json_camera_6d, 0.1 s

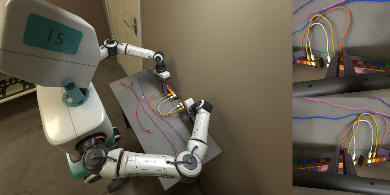R 222 101 938, -21 21 96, -44 -90 10, 11. L 131 -36 1031, 21 82 54, -44 -41 80, 11. Base. Camera 1693, 0 -57 -82
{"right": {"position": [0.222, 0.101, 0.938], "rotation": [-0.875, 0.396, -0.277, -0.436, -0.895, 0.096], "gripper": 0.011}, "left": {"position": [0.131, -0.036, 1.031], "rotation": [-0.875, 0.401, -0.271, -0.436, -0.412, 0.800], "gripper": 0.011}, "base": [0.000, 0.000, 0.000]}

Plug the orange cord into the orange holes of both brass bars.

{"right": {"position": [0.227, 0.099, 0.938], "rotation": [-0.875, 0.396, -0.277, -0.436, -0.895, 0.097], "gripper": 0.000}, "left": {"position": [0.135, -0.038, 1.032], "rotation": [-0.875, 0.401, -0.272, -0.437, -0.412, 0.800], "gripper": 0.000}, "base": [0.000, 0.000, 0.000]}
